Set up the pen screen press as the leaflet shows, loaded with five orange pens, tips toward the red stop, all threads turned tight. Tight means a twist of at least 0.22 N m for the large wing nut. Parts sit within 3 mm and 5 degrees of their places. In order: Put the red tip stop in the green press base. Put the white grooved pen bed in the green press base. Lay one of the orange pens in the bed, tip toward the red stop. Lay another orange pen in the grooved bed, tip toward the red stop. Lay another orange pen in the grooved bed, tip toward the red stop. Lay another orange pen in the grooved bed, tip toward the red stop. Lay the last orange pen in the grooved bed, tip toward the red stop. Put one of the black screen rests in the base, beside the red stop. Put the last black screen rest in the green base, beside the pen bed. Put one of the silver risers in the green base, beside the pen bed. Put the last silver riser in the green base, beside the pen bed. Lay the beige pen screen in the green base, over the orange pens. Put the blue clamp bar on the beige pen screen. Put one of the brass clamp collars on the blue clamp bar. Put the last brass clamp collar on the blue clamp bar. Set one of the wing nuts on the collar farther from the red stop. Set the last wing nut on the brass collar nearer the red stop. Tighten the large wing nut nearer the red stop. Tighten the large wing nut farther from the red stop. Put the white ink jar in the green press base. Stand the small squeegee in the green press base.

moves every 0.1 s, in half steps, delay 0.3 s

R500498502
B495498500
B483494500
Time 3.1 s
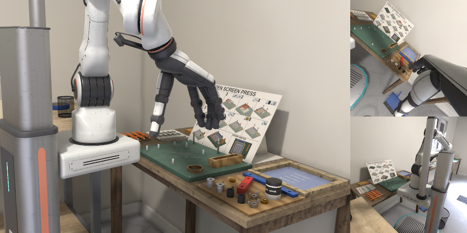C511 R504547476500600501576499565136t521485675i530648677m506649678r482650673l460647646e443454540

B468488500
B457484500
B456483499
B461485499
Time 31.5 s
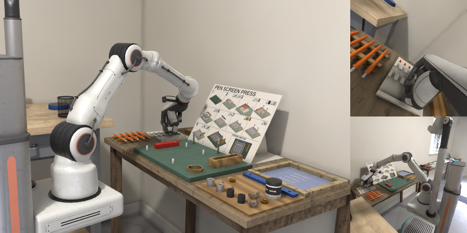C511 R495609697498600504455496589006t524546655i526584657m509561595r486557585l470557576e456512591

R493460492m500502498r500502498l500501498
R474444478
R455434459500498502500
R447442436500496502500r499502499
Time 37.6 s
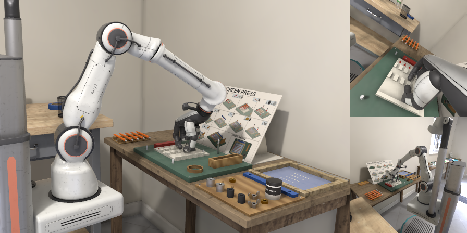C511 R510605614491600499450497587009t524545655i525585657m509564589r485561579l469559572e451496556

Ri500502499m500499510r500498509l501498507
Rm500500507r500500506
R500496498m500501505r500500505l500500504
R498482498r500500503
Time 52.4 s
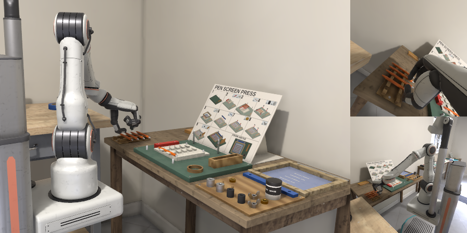C511 R448601670522597513582474552006t524547655i525587657m509562606r486557594l470556584e418490552

hold
hold
R502506496502500502500
R502516496
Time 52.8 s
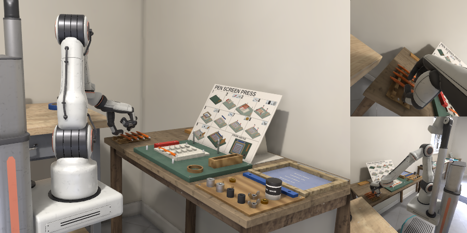C511 R445603673524596514581472552006t524547655i525587657m509562606r486557594l470556584e417491559

R502522496500500502500
R502524498
R502518498
R502508498
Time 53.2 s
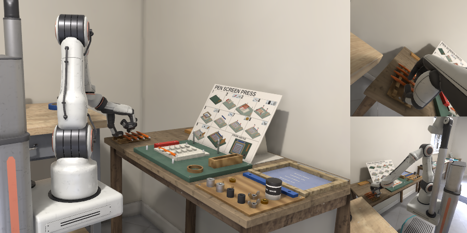C511 R445605673523596515581472552006t524547655i525587657m509562606r486557594l470556584e417491560

R502502498
hold
Rt500505500i501495500
hold
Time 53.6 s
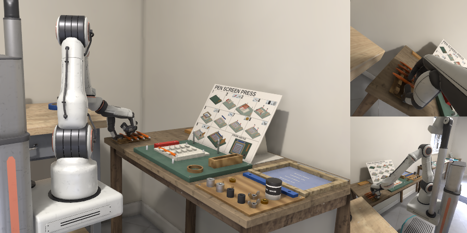C511 R446609673523596515581473552006t524547655i525587657m509562606r486557594l470556584e417491562

Ri500495500
Rt499504500i500495500
Ri500495500
Rt499503500i501495500
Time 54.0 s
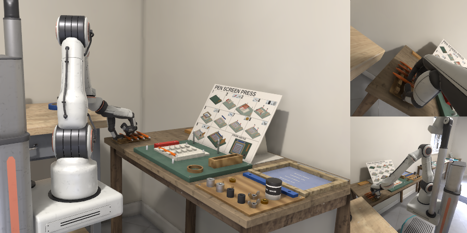C511 R446609673523596515581473552001t525550655i526583657m509562606r486557594l470556584e417491562

Rt499500499i500499499
Rt499502498i500497498m500500498r500500498l500500499
Rt500505497i501495497m500499495r500500496l501500496
Rt500506497i501494497r500500496
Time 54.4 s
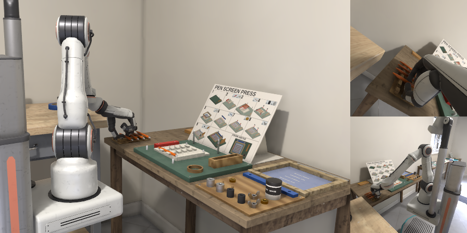C511 R446609673523596515581473552000t525552655i526579658m509562605r486557594l470556584e417491562

Rm500500495r500500496l501501496
Rt500507497i501494497m500500495r500500496l501501496
Rr500500496
Rm500500496r500501496l500501497
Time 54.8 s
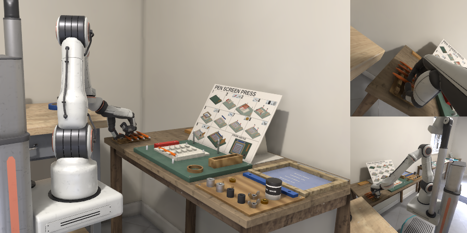C511 R446609673523596515581473552000t525553654i526578656m509561601r486557590l470556581e417491562

Rm500500496r500501496l500501497
R502492498
R504482496m500500496r499501496l500501497
R515474483500500502500
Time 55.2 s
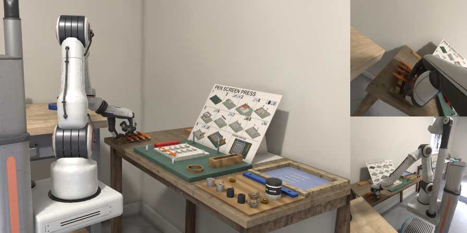C511 R446609673523596515581473552000t525553654i526578656m509562595r486557585l470557577e417491562

R535474463496500506500t500504498i500496498m500501497r499501497l500501498
R554476444495500510500t500502499i500497499m500502499r500502499
R567478429493500513500m500502501r500502500l500500501
R572480422491500513500t501504498m500501501
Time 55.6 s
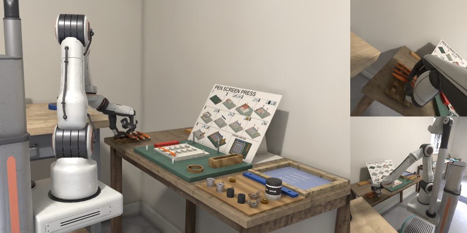C511 R448605670522596514581474552000t525553654i526578656m509562591r486558581l469558573e417491559

R576482420489500513500i501496498l501500500
R574486420491502513500t501505498i501495497m500500499r500501499
R574488420491502513500t500506498i501494497l500501499
R576488420489500513500m500500498r499501498
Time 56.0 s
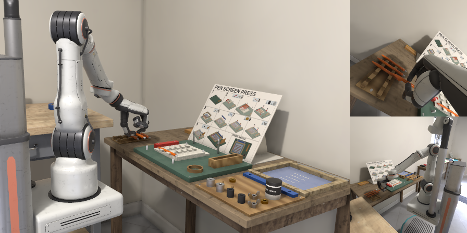C511 R460602657514599510583483553000t525553654i526578657m509564591r486560581l469559574e419489542

R576490420489500513500i501494497
R576492420489502511500t501507498
R574494420489502511500t501507497i501493497
R574500422489500513500
